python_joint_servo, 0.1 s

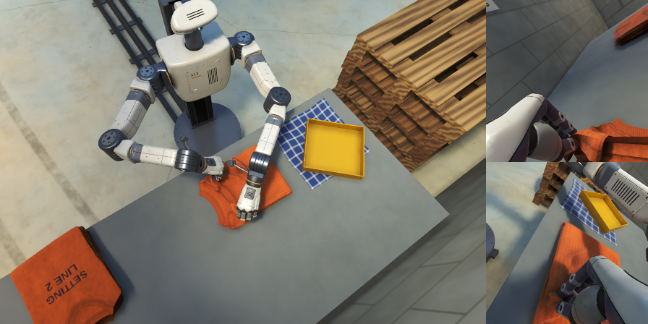R joints 95 44 -77 90 111 -83 -37, 541 -159 885, -1 -13 -99, 8 99 -13, 2, tips 15 33 125, 21 51 126, 2 50 126, -13 48 122, -27 49 109. L joints 89 1 -75 48 77 -42 2, 755 -132 886, 27 -26 -93, -66 65 -37, 1, tips 15 -35 126, 22 -51 126, 3 -52 126, -12 -47 121, -28 -48 110. Torso joints 473. Base. Camera 991 -267 2006, -35 20 -91, 45 89 2
right.servo_j([1.653, 0.773, -1.336, 1.578, 1.944, -1.451, -0.641])
right.gripper.move(0.002)
right.move_thumb(0.015, 0.033, 0.125)
right.move_index(0.021, 0.051, 0.126)
right.move_middle(0.002, 0.050, 0.126)
right.move_ring(-0.013, 0.048, 0.122)
right.move_little(-0.027, 0.049, 0.109)
left.servo_j([1.555, 0.012, -1.305, 0.831, 1.351, -0.726, 0.030])
left.gripper.move(0.001)
left.move_thumb(0.015, -0.035, 0.126)
left.move_index(0.022, -0.051, 0.126)
left.move_middle(0.003, -0.052, 0.126)
left.move_ring(-0.012, -0.047, 0.121)
left.move_little(-0.028, -0.048, 0.110)
torso.move(0.473)
base.move(0.000, 0.000, 0.000)

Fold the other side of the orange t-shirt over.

right.servo_j([1.641, 0.776, -1.342, 1.574, 1.934, -1.455, -0.660])
right.gripper.move(0.000)
right.move_thumb(0.017, 0.054, 0.118)
right.move_index(0.020, 0.039, 0.121)
right.move_middle(0.004, 0.042, 0.122)
left.servo_j([1.540, -0.002, -1.297, 0.806, 1.364, -0.716, -0.010])
left.gripper.move(0.000)
left.move_thumb(0.017, -0.058, 0.118)
left.move_index(0.020, -0.038, 0.121)
left.move_middle(0.004, -0.045, 0.123)
left.move_ring(-0.012, -0.048, 0.122)
left.move_little(-0.028, -0.049, 0.110)
